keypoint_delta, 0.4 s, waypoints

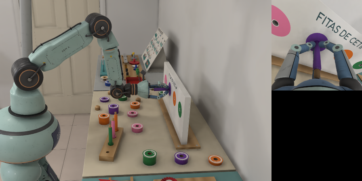R 159 579 1418, 100 1 8, 8 0 -100, 11, tips 0 -13 147, 12 8 146, -13 4 147. Base. Camera 729, 0 38 92, 100 -1 0

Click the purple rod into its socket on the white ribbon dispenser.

R433498495499502520502503480t500489499i508505500m492507499 B500500500
